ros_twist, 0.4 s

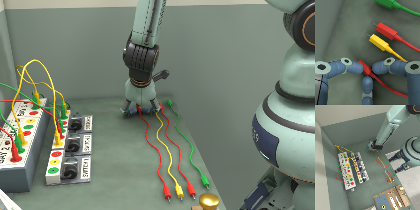R 356 -241 7, -1 -53 -85, 1 85 -53, 19, tips 0 -17 133, 15 9 133, -15 8 133. Base. Camera 455 749 483, -14 -90 -42, -99 15 0

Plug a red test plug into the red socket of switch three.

twist: {linear: {x: 0.000, y: 0.003, z: -0.008}, angular: {x: 0.00, y: 0.00, z: 0.00}}
gripper: {position: 0.009}
thumb: {thumb_x: 0.000, thumb_y: -0.007, thumb_z: 0.000}
index: {index_x: -0.010, index_y: -0.006, index_z: 0.000}
middle: {middle_x: 0.010, middle_y: -0.006, middle_z: 0.000}
cmd_vel: {linear: {x: 0.000, y: 0.000}, angular: {z: 0.000}}
